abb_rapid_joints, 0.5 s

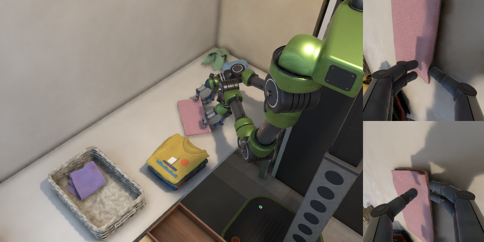R joints 5 6 80 73 -54 97, 615 -115 853, 36 42 -83, -54 -63 -56, 20, tips 0 -19 146, 12 18 147, -12 18 147. L joints -39 9 89 3 -98 88, 476 6 852, 39 46 -80, -53 -60 -60, 20, tips 0 19 145, 12 -18 147, -12 -18 146. Torso joints 687. Base. Camera -140 978 2050, 44 -54 -72, -77 -64 1
T_ROB_R: MoveAbsJ [4.6,6.2,79.8,72.9,-54.2,97.0], vmax, fine, tool0;
T_ROB_R: g_MoveTo 20.3;
T_ROB_R: Set_thumb [0.0,-19.4,145.6];
T_ROB_R: Set_index [11.5,18.0,146.8];
T_ROB_R: Set_middle [-11.5,18.0,147.0];
T_ROB_L: MoveAbsJ [-38.5,9.0,88.6,3.1,-98.1,87.9], vmax, fine, tool0;
T_ROB_L: g_MoveTo 19.9;
T_ROB_L: Set_thumb [0.0,19.2,145.3];
T_ROB_L: Set_index [11.5,-17.8,146.6];
T_ROB_L: Set_middle [-11.5,-17.8,146.2];
Set_torso [686.8];
Set_base [0.0,0.0,0.0];

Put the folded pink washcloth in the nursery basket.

T_ROB_R: MoveAbsJ [5.0,5.7,81.0,72.5,-54.8,97.6], vmax, fine, tool0;
T_ROB_R: g_MoveTo 29.8;
T_ROB_R: Set_thumb [0.0,-23.7,145.6];
T_ROB_R: Set_index [11.5,23.0,146.8];
T_ROB_R: Set_middle [-11.5,22.5,146.8];
T_ROB_L: MoveAbsJ [-39.0,9.0,89.2,3.1,-98.6,88.5], vmax, fine, tool0;
T_ROB_L: g_MoveTo 29.6;
T_ROB_L: Set_thumb [0.0,23.2,145.4];
T_ROB_L: Set_index [11.5,-23.3,146.5];
T_ROB_L: Set_middle [-11.5,-22.8,146.2];
Set_base [0.0,-0.1,0.0];
